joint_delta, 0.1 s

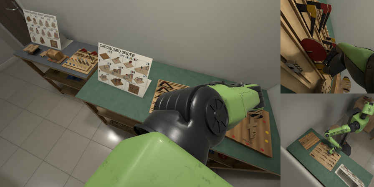R joints -55 52 122 -102 91, 56 -478 66, -60 -22 -77, 35 -94 0, 9, tips 15 35 124, 24 58 126, 6 60 125, -10 40 66. Torso joints 792. Base. Head -52 58. Camera 92 -55 732, 33 -42 -85, -79 -62 0

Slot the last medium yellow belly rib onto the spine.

R500500500500500492t500504500i500494499m500496500r500500500 B500500500 E500500
